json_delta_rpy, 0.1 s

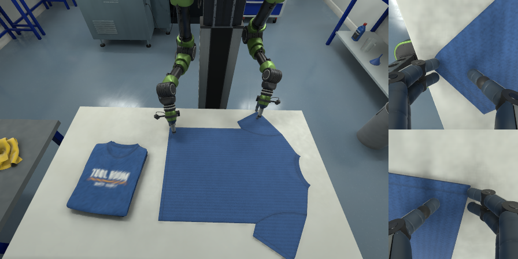R 412 -276 828, -2 0 -100, -97 -24 2, 39, tips 0 -28 145, 12 28 146, -12 28 146. L 302 225 829, -2 0 -100, 96 -28 -2, 40, tips 0 29 145, 12 -27 146, -12 -27 146. Base. Camera 1029 -154 1677, -58 0 -81, 0 100 0

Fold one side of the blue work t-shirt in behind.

{"right": {"position": {"x": 1.5, "y": 1.1, "z": -1.4}}, "left": {"position": {"x": 1.2, "y": 0.2, "z": -1.6}}}
